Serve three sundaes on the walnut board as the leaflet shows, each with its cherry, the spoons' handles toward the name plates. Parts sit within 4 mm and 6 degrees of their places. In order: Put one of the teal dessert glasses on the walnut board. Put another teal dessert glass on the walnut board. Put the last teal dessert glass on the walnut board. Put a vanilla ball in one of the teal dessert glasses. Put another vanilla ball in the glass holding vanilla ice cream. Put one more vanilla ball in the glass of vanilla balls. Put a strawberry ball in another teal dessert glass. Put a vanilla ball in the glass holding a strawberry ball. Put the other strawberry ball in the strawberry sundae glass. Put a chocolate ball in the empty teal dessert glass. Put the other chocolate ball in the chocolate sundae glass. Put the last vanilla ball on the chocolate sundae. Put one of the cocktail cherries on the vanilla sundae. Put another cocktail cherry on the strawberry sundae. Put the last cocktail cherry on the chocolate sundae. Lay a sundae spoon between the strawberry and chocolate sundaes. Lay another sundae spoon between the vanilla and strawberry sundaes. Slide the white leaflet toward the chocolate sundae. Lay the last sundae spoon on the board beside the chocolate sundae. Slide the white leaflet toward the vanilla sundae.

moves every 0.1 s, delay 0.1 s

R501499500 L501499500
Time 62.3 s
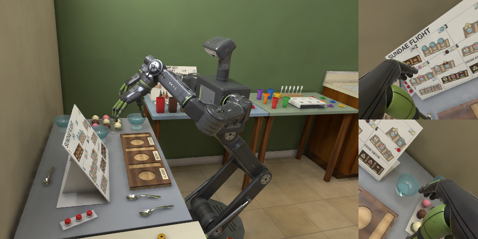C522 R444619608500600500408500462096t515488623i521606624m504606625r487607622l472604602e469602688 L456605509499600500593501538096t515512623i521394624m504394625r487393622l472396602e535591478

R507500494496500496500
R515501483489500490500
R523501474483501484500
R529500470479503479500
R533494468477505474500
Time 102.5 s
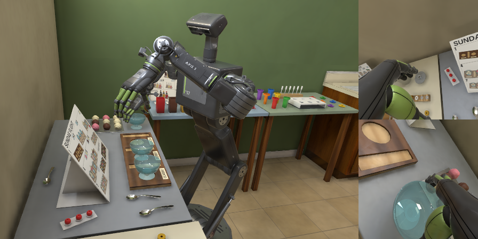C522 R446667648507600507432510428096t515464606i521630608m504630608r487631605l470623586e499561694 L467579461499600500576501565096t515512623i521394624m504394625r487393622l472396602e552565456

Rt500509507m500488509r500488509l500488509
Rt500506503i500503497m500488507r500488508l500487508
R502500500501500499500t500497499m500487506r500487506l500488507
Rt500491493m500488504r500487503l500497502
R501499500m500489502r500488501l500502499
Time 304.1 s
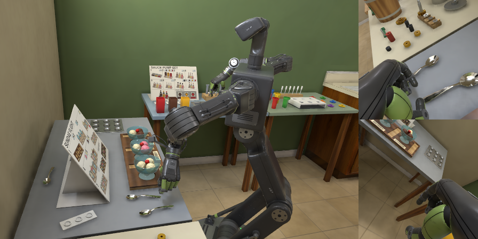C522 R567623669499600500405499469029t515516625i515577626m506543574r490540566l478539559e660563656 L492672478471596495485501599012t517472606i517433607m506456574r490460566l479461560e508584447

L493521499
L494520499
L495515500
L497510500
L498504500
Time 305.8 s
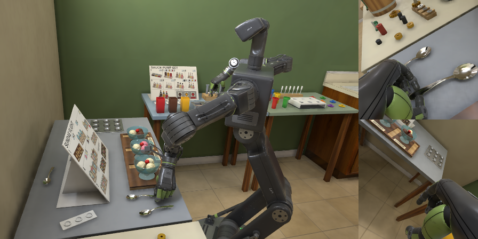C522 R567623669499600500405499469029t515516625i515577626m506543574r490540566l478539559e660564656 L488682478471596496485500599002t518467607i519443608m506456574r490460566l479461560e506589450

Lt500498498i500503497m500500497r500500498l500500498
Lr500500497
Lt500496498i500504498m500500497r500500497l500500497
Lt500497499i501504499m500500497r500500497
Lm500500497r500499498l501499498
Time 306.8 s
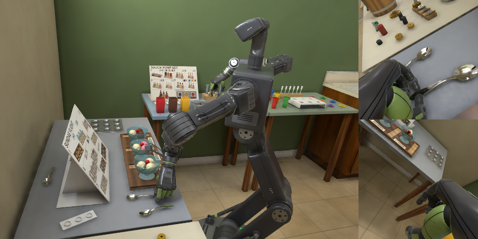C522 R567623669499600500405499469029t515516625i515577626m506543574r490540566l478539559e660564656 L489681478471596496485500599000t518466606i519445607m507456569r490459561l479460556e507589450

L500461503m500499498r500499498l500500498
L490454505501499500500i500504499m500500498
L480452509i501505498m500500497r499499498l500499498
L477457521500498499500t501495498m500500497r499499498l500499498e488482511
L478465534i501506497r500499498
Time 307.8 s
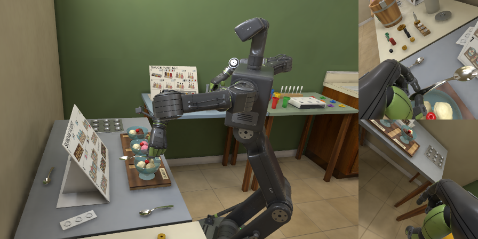C522 R567623669500600500405500469029t515516625i515577626m506543574r490540566l478539559e660564656 L477649504473596495480500598001t518466606i519445608m507455563r490457556l478459551e495574465

L493499554500498499500t500495498i500504498e484490557
Re500496500 L493498555t500495497i500505497l501500500
L493500554501499499500t500494497i501506497m500500499r500499499e493500556
Re500496500 L493498555501499500500t501493496e497498555
L495502554501498500500t501492496i502507496l500500499e502502554
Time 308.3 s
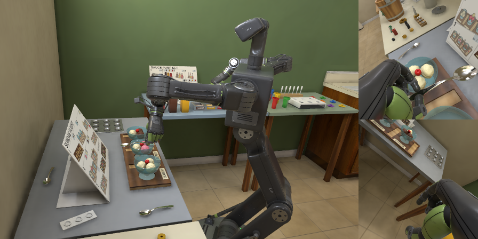C522 R567623669499600500405499469029t515516625i515577626m506543574r490540566l478539559e660563656 L472648534475597494477500597000t518466606i519445608m507455564r490458557l478459552e486570497

L497502553501498500500
L500501553501499499500i501507496
L506505552501499499500
L511508550501499500500e516520546
Re499498501 L516511538501499500500e513526533
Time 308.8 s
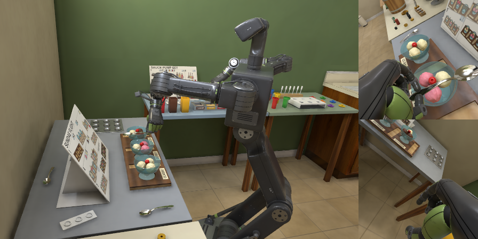C522 R567623669500600500405500469029t515516625i515577626m506543574r490540566l478539559e660563656 L471650564477597494474500597000t518465606i519445608m507455563r490457556l478459551e489575525

L519511523501499500500e509528518
L513508509
L505500501t501495497i501505497r500500499l500499500
Lt500497498i500503498
Lm500500501r500500501l501500501
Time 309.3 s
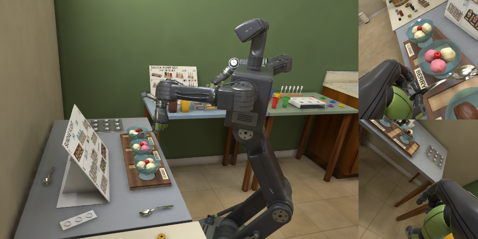C522 R567623669499600500405500469029t515516625i515577626m506543574r490540566l478539559e660564655 L478654576477597494472499596000t518465606i519445608m507455563r490457556l478458551e493585535

Lm500500502r500501502l501501502
hold
hold
L502498498
hold
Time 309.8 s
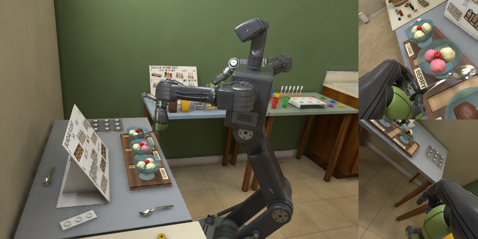C522 R567623669500600500405500469029t515516625i515577626m506543574r490540566l478539559e660564655 L477654576477597494472499596000t518466606i519445608m507455565r490458558l478459552e493585535

hold
hold
L498509498499501501500e503511502
L496520497499501503500e505521502
L495525497499501503500e507526502
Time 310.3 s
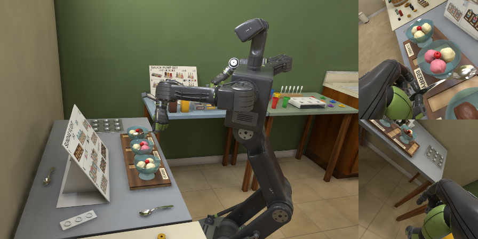C522 R567623669499600500405499469029t515516625i515577626m506543574r490540566l478539559e660563656 L477655575477597494473500596000t518466606i519445608m507455565r490458558l478459553e494586534

L495524498500501503500e507525502
L495523497500501502500e507523502
L495523497e507521503
L495523497e508518504
L496522497e508516505
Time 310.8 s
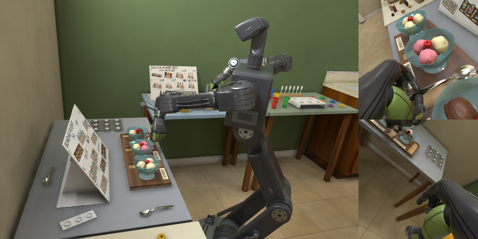C522 R567623669500600500405500469029t515516625i515577626m506543574r490540566l478539559e660563656 L474668574474596493474500597000t518466606i519445608m507455565r490458558l478459553e497599535

L496516498e508513504
L497511498e506511503
L499505498
hold
hold
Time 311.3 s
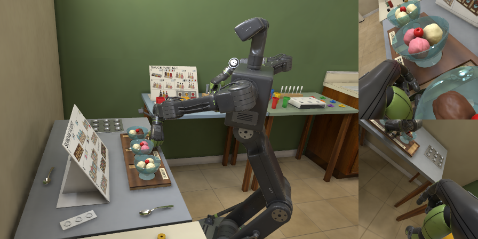C522 R567623669500600500405500469029t515516625i515577626m506543574r490540566l478539559e660563656 L472677574474596493474500597000t518465606i519445608m507455565r490458558l478459553e500605536

Lt500498499i500502499
Lt500499500i500501500
Lt500501500i500499500
Lt500504501i500497500
Lt500506501i499494500
Lt500504500i499492500m500500502r500502503l500501502
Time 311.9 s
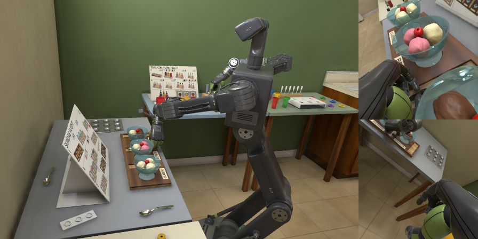C522 R567623669500600500405500469029t515516625i515577626m506543574r490540566l478539559e660563656 L472677574473596493474500597002t518467606i519444608m507455565r490458558l478459553e500605536

Lm500501506r500501505l501502503
Lm500501507l501503503
Lt500499500i500497500r500500504l501502503
Lm500500504r500500502l500500502
Lr500500502l500500502
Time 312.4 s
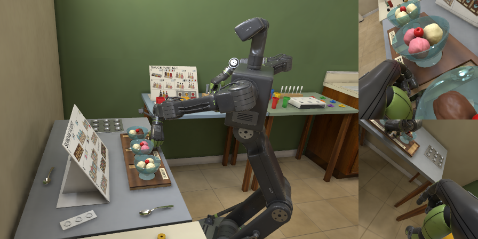C522 R567623669500600500405499469029t515516625i515577626m506543574r490540566l478539559e660563656 L472677574473596493474500597009t518470606i518436608m507456572r490459563l479462556e500605536

Li499500500r500500502
Li500501500l500500501
L501499499500500501500i499500500l500499502
L500496500498500506500t500497499i500502499m500500499l500499501
L499495500497499511500t500494498i501505498m500500497r500500497l500499498
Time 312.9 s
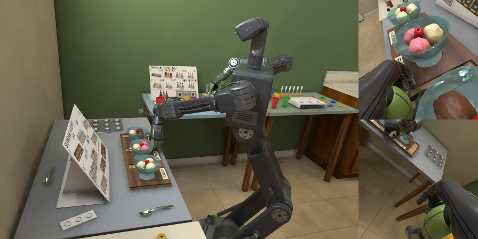C522 R567623669500600500405500469029t515516625i515577626m506543574r490540566l478539559e660563656 L472677573472596492474500597009t518470606i518436607m507456574r490459566l479461559e500605536

L497499499497499512500t500492497i501507498l501500497
L495505497498499509500i501505498m500500497r500500497l501499497
L497505498499499505500t500505502i499497502m499500502r500500502l500500502e506508504
Lr500500502l500500502
Lt500508503m500500502
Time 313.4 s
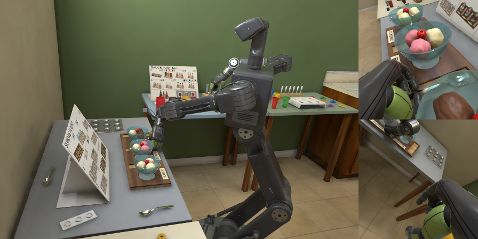C522 R567623669499600500405499469029t515516625i515577626m506543574r490540566l478539559e660563656 L470677573458590488472500596001t518463604i518439607m506456572r490459564l479461558e502607539

Lt499507503m500500502r500500501l500500501
Lt500502501
Lt499497501i500504501
hold
Lt500496500i501505500
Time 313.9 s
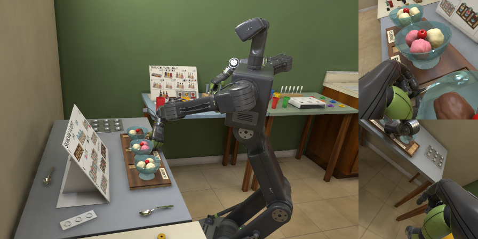C522 R567623669499600500405499469029t515516625i515577626m506543574r490540566l478539559e660563656 L470677573457590488472500596005t518468606i518440608m506457574r490459566l479461559e502607539

Lt500497500i501505500
Lt500497500i501505500
Li500505500
Lt500500499i500502499m500500499
Lt500498497i500503497m500500497r500500498l500500498
Lt500498498r500500497
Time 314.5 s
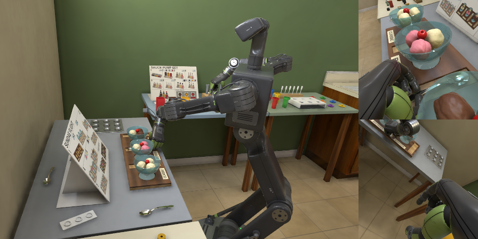C522 R567623669499600500405499469029t515516625i515577626m506543574r490540566l478539559e660563656 L470677573458590488472500596000t518465607i519445608m506457574r490459566l479461559e502607539

Lt500496498i501504498m500500497l501500497
Lt500495499i501505499m500500497r500500497l501499498
Lt500495498i501505498m500500497r500500497l501499498
Lt500494498i501506498m500500497l500499498
L500500499t500493497i501506497m500500497r499499497l500500498
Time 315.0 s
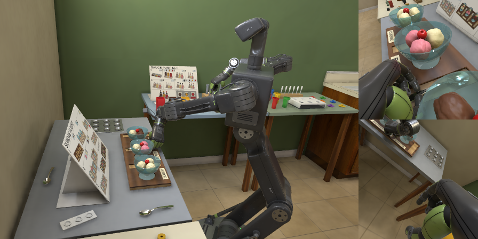C522 R567623669499600500405499469029t515516625i515577626m506543574r490540566l478539559e660563656 L470677573458590488472500596000t518465606i519445608m506456569r490459561l479460556e502607539

L499498499
L499497499500501500500t500492496i501507496m500500497r500499498l500499498
L498497498t501493497i501506497r500499498l500499498
Lt501496498i501504498m500499498r500499498
L499499498t500497498i500504498
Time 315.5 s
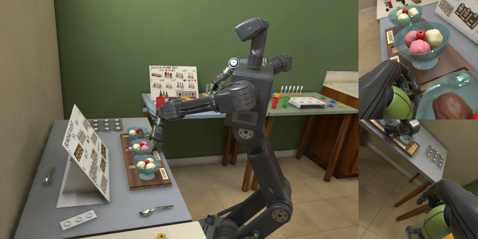C522 R567623669500600500405500469029t515516625i515577626m506543574r490540566l478539559e660563656 L469677573458590488473500596000t518465606i519445608m506456565r490458558l478459553e502607538

L500500499m500499500
L500501499m500500501r500500501l500500501e504506500
Le504507500
hold
hold
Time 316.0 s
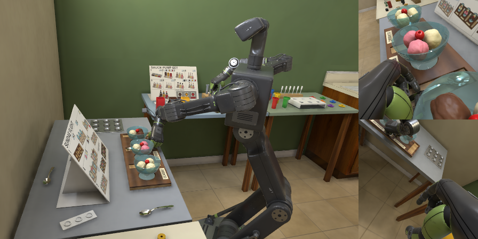C522 R567623669499600500405499469029t515516625i515577626m506543574r490540566l478539559e660563656 L469677573458590488473500596000t518465606i519445608m506456565r490458558l478459553e503608538

Lt500497499i500502499
Lt500499500i500501500
Lt500501500i500499500
Lt500504501i500497500
Lt500506501i499494500
L501499499i499493500m500501503r500500502l501501502
Lt500505501m500500506r500500504l501502503
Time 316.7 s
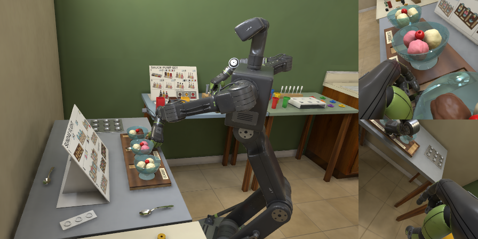C522 R567623669500600500405500469029t515516625i515577626m506543574r490540566l478539559e660563656 L469677573458590488473500596004t518468606i519442608m506456565r490458558l478459553e503608538

Lt499503500i499496500m500500506l500501502
Lt499503500m500500502r500499503l500500502
Lm500500502r500500502l500500502
Lt500502500i500499500m500500503r500502504l501501504
Lt500498500i500502500m500500502r500502502l501501502
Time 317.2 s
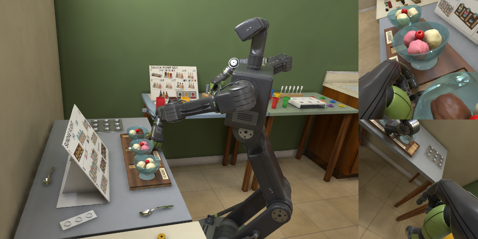C522 R567623669500600500405500469029t515516625i515577626m506543574r490540566l478539559e660563656 L469677573458590488473500596008t518470605i518438607m506456571r490458563l478460557e503608538

Lt500495499i501505499m500500498r500501498l500499498
L501498499i501505498l501500497
L504492500t500501501i500497501m500500502r500500502l500500502
L508485499i499495502m500500502r500501503l500500502
L512482495m500500502r500500502l500500502
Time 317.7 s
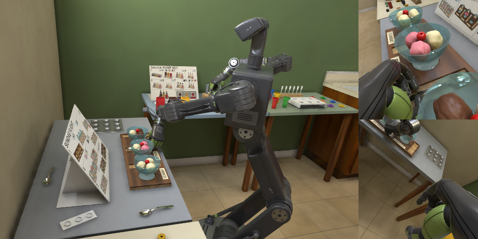C522 R567623669500600500405500469029t515516625i515577626m506543574r490540566l478539559e660563656 L470675573458590488473500596004t518467605i519440607m506457572r490460564l479461558e502608538

Lm500500502r500500501l500500501
L503496497
Lm500500501
hold
L503494499
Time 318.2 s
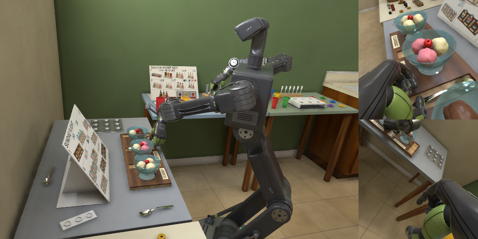C522 R567623669500600500405500469029t515516625i515577626m506543574r490540566l478539559e660563656 L473672572458590488473500596007t518469606i518437608m506457574r490460566l479461559e500607535

L507486500e495488500
L514483491e488481492
L523487475501499499500e482480479
L530493460501498498500e481483469
L533498450501497497500e481476466
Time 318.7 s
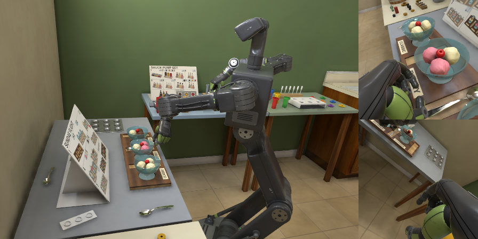C522 R567623669500600500405499469029t515516625i515577626m506543574r490540566l478539559e660563656 L480666566458590489473499596007t518469606i518437608m506457574r490460566l479461559e495600530

L533502444500496497500e484475466
L531503440500496497500e487478465
L528504439500496496500e490483461
L525504438501496496500e494491456
L522503437501496497500
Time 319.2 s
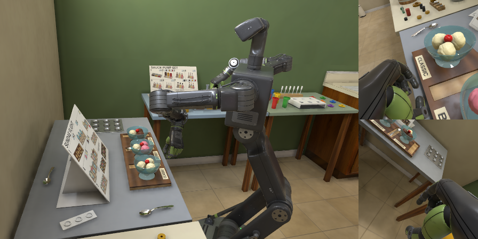C522 R567623669499600500405499469029t515516625i515577626m506543574r490540566l478539559e660563656 L496668537462592488468499595007t518469606i518437608m506457574r490460566l479461559e487589510

L518503436501497497500
L514503436500497497500
L511503435500497497500e512496437
L508503434501497497500
L506503434501497497500
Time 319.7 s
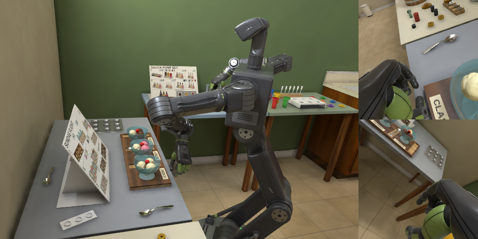C522 R567623669499600500405499469029t515516625i515577626m506543574r490540566l478539559e660563656 L505670503468594488463499593007t518469606i518437608m506457574r490460566l479461559e490587480

L503503436501497498500e539497429
L501503437501497498500e553503427
L499503442500497498500e555502438
L498502453e545497457
L498501470499499499500e529497475
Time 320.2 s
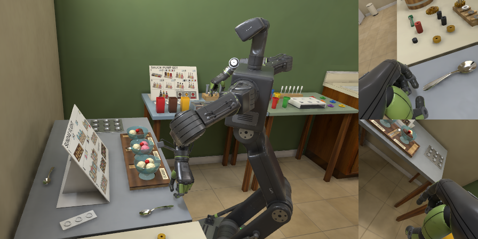C522 R567623669499600500405499469029t515516625i515577626m506543574r490540566l478539559e660563656 L506672470472595488458499591007t518469606i518437608m506457574r490460566l479461559e513585443

L499499488
L499499498
hold
L499500500
hold
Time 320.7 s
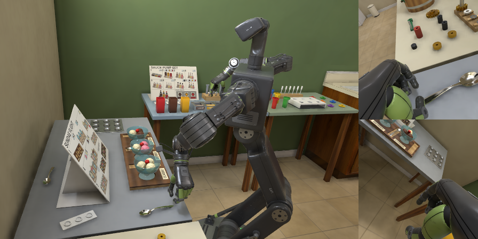C522 R567623669499600500405499469029t515516625i515577626m506543574r490540566l478539559e660563656 L506672465473595487458500591007t518469606i518437608m506457574r490460566l479461559e520584437

hold
L499500500
hold
L499500501
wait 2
L496512499501499500500t500504500i500496500
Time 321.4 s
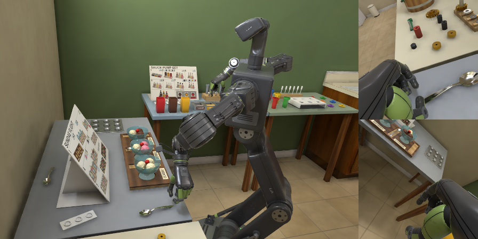C522 R567623669499600500405499469029t515516625i515577626m506543574r490540566l478539559e660563656 L505672465473595487458500591007t518469606i518437608m506457574r490460566l479461559e520584437

L492524499501498501500
L491525498
L494518498
L497509499
hold
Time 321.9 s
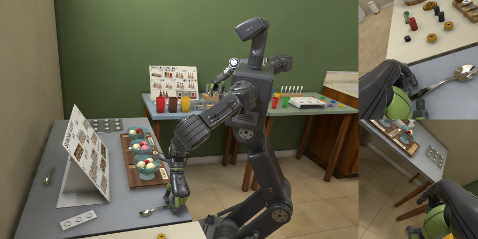C522 R567623669499600500405499469029t515516625i515577626m506543574r490540566l478539559e660563656 L502682464473595487456499590013t518473606i518433608m506457574r490460566l479461559e516588441

L500500500i499500500
hold
Lt500495500i500505500
hold
Li501505500
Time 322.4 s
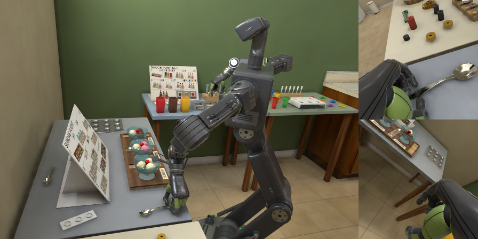C522 R567623669499600500405499469029t515516625i515577626m506543574r490540566l478539559e660563656 L502682464473595488456499590010t518471606i518435608m506457574r490460566l479461559e516588441

Li501505500
Li501505500
Lt499498500i500505500
Lt499497500i500505500
Lt500498500i499500500
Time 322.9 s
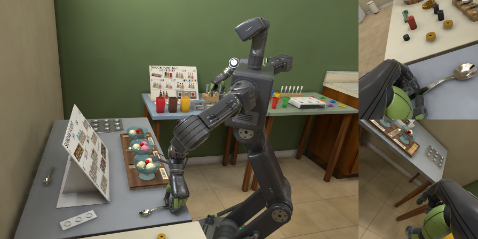C522 R567623669499600500405499469029t515516625i515577626m506543574r490540566l478539559e660563656 L502682464472595488456499590003t518467606i518442608m506457574r490460566l479461560e516588441

Lt500499499i500502499
Lt501498498i501503498m500500497r500500498l500500498
Lt500497498i501505498r500500497
Lm500500497l501500497
Lm500500497r500500497
Lm500500497l501499498
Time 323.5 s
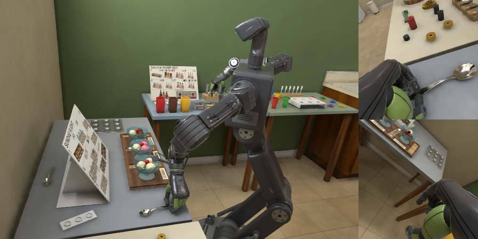C522 R567623669499600500405499469029t515516625i515577626m506543574r490540566l478539559e660563656 L502682464472595488456499590001t518466605i519443608m507457571r490460563l479461557e516588441

Lr500499498
L500499500
L502493501
L503485503
L504474508t500497499m500499499r499499499l500500499
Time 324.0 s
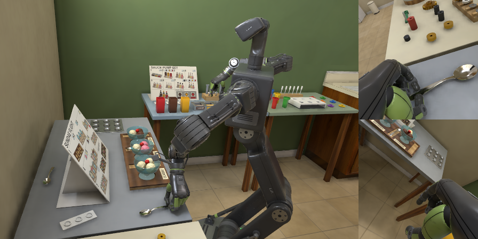C522 R567623669499600500405499469029t515516625i515577626m506543574r490540566l478539559e660563656 L503681464473595488456499590000t518465606i519444607m507457568r491459561l479460555e516588440

L503467516500501499500m500499498r499499498l500499498
L499466528500502499500i500504498
L493467538500503499500t500496499m500500498r500499498l500499498
L489468544500504499500t500495498i501505498m500500497r500499498
L489470546500504499500r500499498l500500498
